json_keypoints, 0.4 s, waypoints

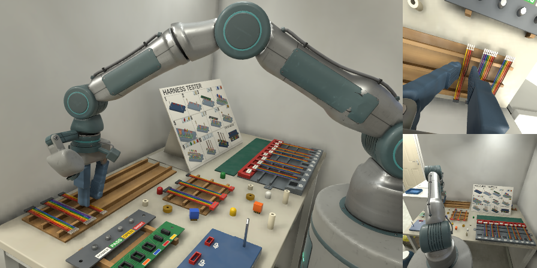R 688 234 43, 0 6 -100, 7 100 6, 20. Base. Camera 165 756 466, 38 -87 -31, -90 -42 8
{"arm": {"points": [688.3, 226.8, 162.5, 686.5, 214.2, 41.5, 689.4, 254.1, 43.9]}, "base": [0.0, 0.0, 0.000]}

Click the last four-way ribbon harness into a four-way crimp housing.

{"arm": {"points": [687.1, 223.8, 138.2, 686.4, 211.7, 17.1, 689.3, 251.7, 19.8]}}
